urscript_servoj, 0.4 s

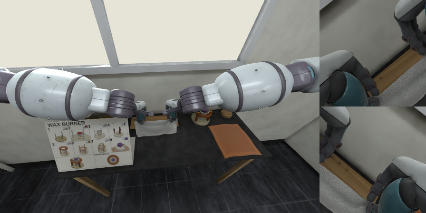R joints 121 50 -118 135 47 -66 89, 553 -107 238, 0 0 -100, 99 16 0, 3, tips 22 51 151, 30 74 154, 6 73 153. L joints 118 44 -113 134 47 -71 92, 551 58 239, 1 0 -100, -99 16 -1, 0, tips 23 -51 151, 30 -71 154, 6 -69 153. Torso joints 530. Base. Head -5 42. Camera 158 -7 693, 74 -6 -67, -9 -100 0
servoj([2.1196, 0.8763, -2.0597, 2.3624, 0.8176, -1.1485, 1.5489]) # right
rq_move(249) # right
set_thumb([0.022, 0.051, 0.151]) # right
set_index([0.030, 0.074, 0.154]) # right
set_middle([0.006, 0.073, 0.153]) # right
servoj([2.0586, 0.7631, -1.9795, 2.3433, 0.8219, -1.2378, 1.6121]) # left
rq_move(255) # left
set_thumb([0.023, -0.051, 0.151]) # left
set_index([0.030, -0.071, 0.154]) # left
set_middle([0.006, -0.069, 0.153]) # left
set_torso([0.530])
set_base([0.000, 0.000, 0.0000])
set_head([-0.0872, 0.7333])

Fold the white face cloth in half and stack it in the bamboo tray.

servoj([2.1532, 0.8484, -2.0376, 2.2546, 0.9129, -1.0994, 1.4596]) # right
rq_move(255) # right
set_thumb([0.024, 0.068, 0.144]) # right
set_index([0.029, 0.060, 0.149]) # right
set_middle([0.006, 0.070, 0.151]) # right
servoj([2.0929, 0.7562, -1.9599, 2.2387, 0.9062, -1.1812, 1.5123]) # left
set_thumb([0.024, -0.068, 0.145]) # left
set_index([0.029, -0.057, 0.149]) # left
set_middle([0.006, -0.065, 0.151]) # left
